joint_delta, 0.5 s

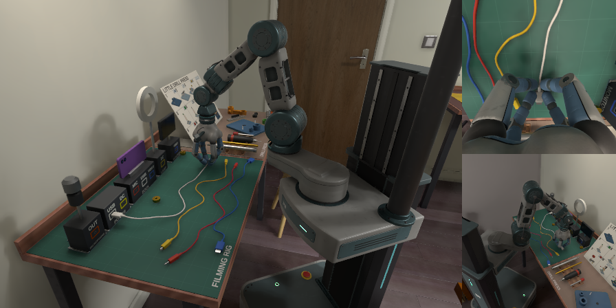R joints 72 -26 9 129 -2 41 35, 323 -362 834, 1 2 -100, 18 -98 -1, 19, tips 0 -16 156, 16 0 155, 0 21 157, -19 0 157. Torso joints 522. Base. Camera 551 588 1361, -29 -84 -46, -95 32 0

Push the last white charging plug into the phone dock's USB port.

R556471428570515503354485t500500500i500500500m500495498r504500498 B500500500
